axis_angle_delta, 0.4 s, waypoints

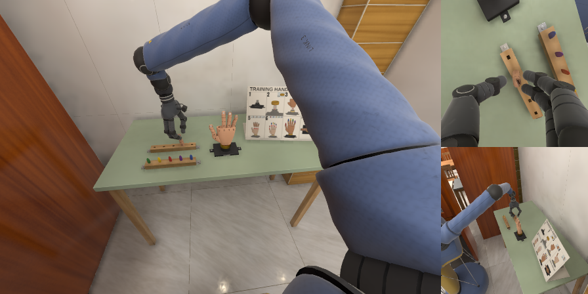R 839 -42 102, -3 -13 -99, -75 66 -6, 30, tips 0 -27 176, 15 26 178, -15 26 178. Base. Head -18 39. Camera 138 -29 563, 73 -24 -64, -32 -95 0

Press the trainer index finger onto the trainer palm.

position: 0.1 -0.1 -3.0; rotation: 0.51 -0.86 -0.06 0.5; gripper: 3.0; thumb: 0.0 0.0 0.0; index: 0.0 0.0 0.0; middle: 0.0 0.0 0.0
base: 0.0 0.0 0.0
head: 0.1 0.0
